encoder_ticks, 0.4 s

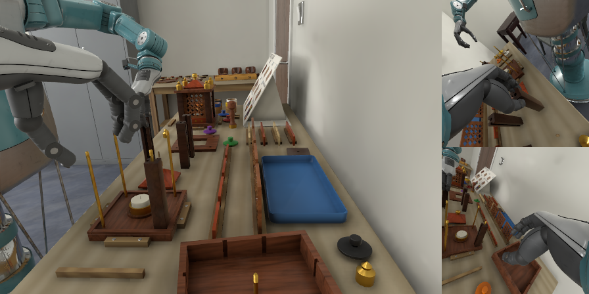R joints 63 78 -64 124 95 -36 2, 423 -206 1058, 2 36 -93, 74 62 26, 47, tips 15 16 124, 24 78 126, 6 78 126. L joints 101 80 -118 126 110 -47 -58, 313 255 960, -1 0 -100, -2 100 0, 19, tips 15 -31 124, 23 -64 125, 7 -64 125. Torso joints 356. Base. Camera 590 -494 1153, -9 94 -34, 100 8 -5
2764,2931,1319,3464,3124,1635,2068,47,15,16,124,24,78,126,6,78,126,3195,2959,707,3481,3299,1510,1383,19,15,-31,124,23,-64,125,7,-64,125,356,0,0,2048

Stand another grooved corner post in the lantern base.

2765,2931,1319,3464,3123,1635,2068,47,15,16,124,24,79,126,6,78,126,3230,2981,746,3504,3321,1453,1413,4,16,-50,118,22,-54,122,6,-55,122,356,0,0,2048
